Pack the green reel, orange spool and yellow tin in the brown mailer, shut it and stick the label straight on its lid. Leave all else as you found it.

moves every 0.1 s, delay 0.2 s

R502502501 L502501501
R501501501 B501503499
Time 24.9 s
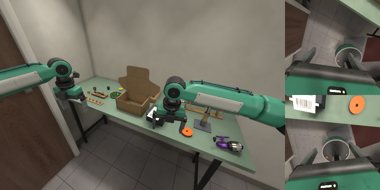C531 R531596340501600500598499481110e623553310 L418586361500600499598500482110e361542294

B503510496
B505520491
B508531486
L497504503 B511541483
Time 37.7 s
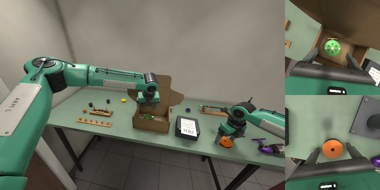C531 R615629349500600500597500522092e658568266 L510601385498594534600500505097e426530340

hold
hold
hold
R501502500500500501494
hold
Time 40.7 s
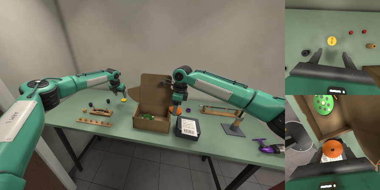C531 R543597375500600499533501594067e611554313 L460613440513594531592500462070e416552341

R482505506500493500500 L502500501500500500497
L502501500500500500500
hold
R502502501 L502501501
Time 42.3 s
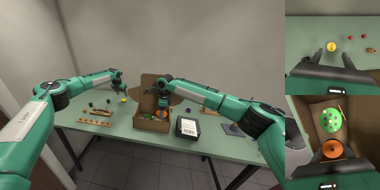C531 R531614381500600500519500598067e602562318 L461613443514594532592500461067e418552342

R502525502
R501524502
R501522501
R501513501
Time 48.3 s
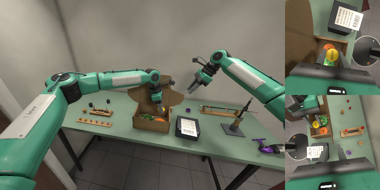C531 R569574392453588509519500598030e627557305 L532600379533594494481500402043e432544344

R502502501
R502502501
hold
hold
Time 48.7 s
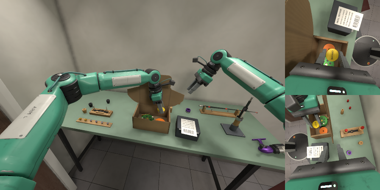C531 R569574392453588509519500598030e627557305 L532600379533594494481500402043e432544344

L502514504
L503528506
L503536506
L503535506e495516501
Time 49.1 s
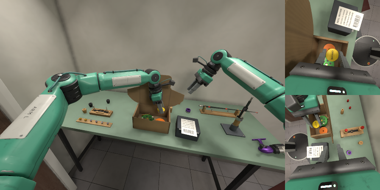C531 R569574392453588509519500598030e627557305 L533605380533594494481500402043e432548345

L502532504e496513501
L502528503e494512500
L502526502e494513500
L502523502e495510500
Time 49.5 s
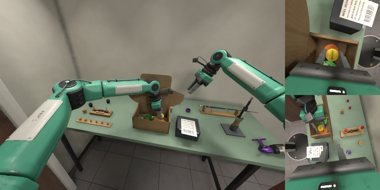C531 R569574392453588509519500598030e627557304 L533617381533594494481500402043e434554346

L501515501
L501506501500500500514
hold
hold
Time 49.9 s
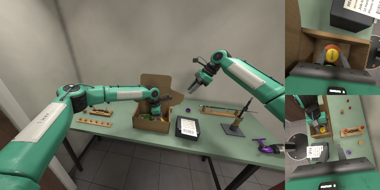C531 R569574392453588509519500598030e627557304 L533624381533594494481500402044e434557346

L501501501
hold
hold
L501489500
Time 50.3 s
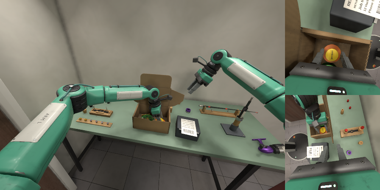C531 R569574392453588509519500598030e627557305 L533624381533594494481500402057e434557346

L500476499
L500464497
L499460494e486478496
L491460493e479476494
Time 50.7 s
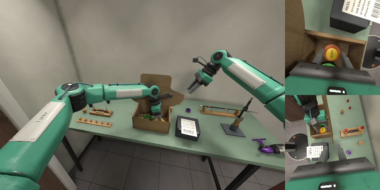C531 R569574392453588509519500598030e627557304 L533617381533594494481500402057e433553345

L480463492499501500496e469480492
L466472496e459487490
L457482501500500500497e454492488
L453486506e453496486
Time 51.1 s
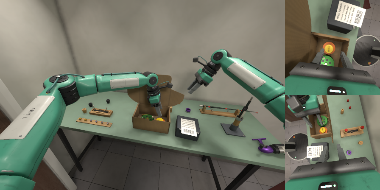C531 R569574392452588509519500598030e627557305 L524598378534594493480500402053e423544343

L454484509499500500497e456498485
L457481513e462496485
L459480516500500501497e468496486
L461479521e473496487
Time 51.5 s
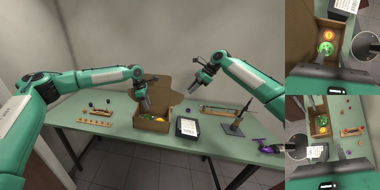C531 R569574392453588509519500598030e627557305 L504591381534594493481500402047e408542337

L463478525500500500496e480496490
L466478529e487495493
L470479532499500501495
L474480537
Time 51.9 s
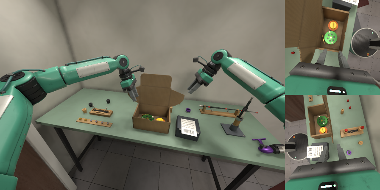C531 R570574392453588509519500598030e628557305 L488581391534594494481500402040e402539334

L478483539500500500495
L485491537
L492499531
L498502519
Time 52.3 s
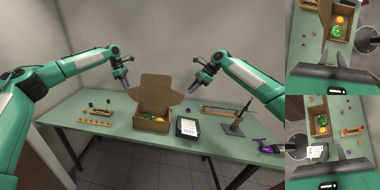C531 R570574392453588509519500598030e628557304 L478573405534594493481500402030e408538336

L501502507
R501501500
hold
hold
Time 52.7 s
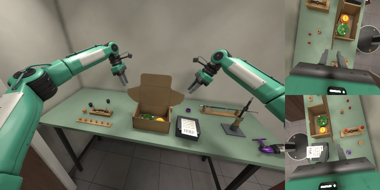C531 R569574392453588509519500598030e628557304 L476573411534594493481500402030e411538338

hold
L502502502
L502502502
hold
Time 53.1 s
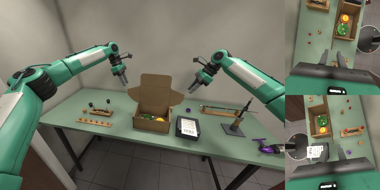C531 R569573392453588509519500598030e628557304 L476573411534594493481500402030e411538338

L502502501
hold
hold
R495510503 L505511500e494501499
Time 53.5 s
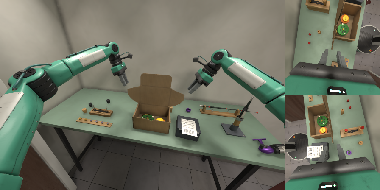C531 R569573392453588509519500598030e628557304 L477574411534594493481500402030e412539338

R489519504 L508520500499501501500
R487524505 L509524500
R488523505 L510524500
R489522504500500501500 L509522500
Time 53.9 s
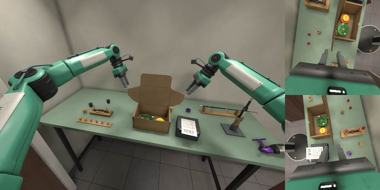C531 R566578393453588509519500598030e626560306 L478578411533594492480499402030e412540339

R491519502 L507519499
R496512501 L505512499
R499505501 L503505500
hold
